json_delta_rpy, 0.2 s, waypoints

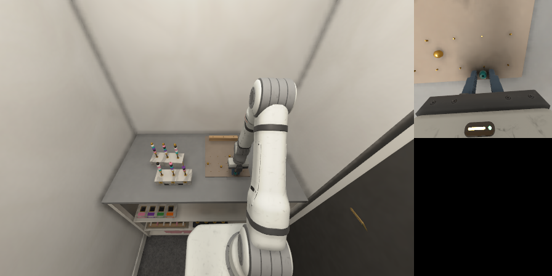R 473 -43 874, 0 0 -100, 0 -100 0, 26. Base. Camera 6 148 1617, 72 -2 -69, -3 -100 0

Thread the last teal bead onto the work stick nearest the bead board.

{"arm": {"position": {"x": 0.0, "y": 0.0, "z": -1.7}, "rotation": {"roll": 0.1, "pitch": -0.3, "yaw": 0.2}, "grip": 0.12}, "base": {"forward": -0.1, "left": 0.0, "turn_left": 0.0}}
